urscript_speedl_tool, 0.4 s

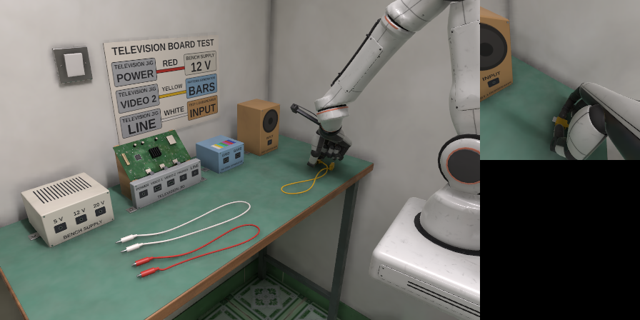R 263 501 1073, -22 97 15, 60 1 80, 5, tips 24 49 154, 25 86 156, 9 64 90, -14 61 80, -31 59 72. Base. Camera 508, 0 41 91, 100 0 0

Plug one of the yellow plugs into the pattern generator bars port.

speedl(in_tool([0.003, -0.001, -0.012, 0.00, 0.00, 0.00]), a=5)
rq_move(251)
set_thumb([-0.001, -0.006, 0.004])
set_index([-0.002, 0.006, 0.002])
set_middle([0.000, -0.003, 0.011])
set_ring([0.000, -0.006, 0.011])
set_little([0.001, -0.005, 0.009])
set_base([0.000, 0.000, 0.000])
